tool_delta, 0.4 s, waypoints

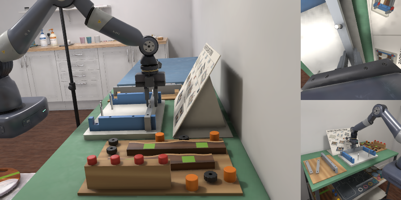R -14 314 1015, 0 100 0, 100 0 -10, 19. Base. Camera 379, -2 28 96, 100 7 0

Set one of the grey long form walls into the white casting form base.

R499501503500500500481 B500500500
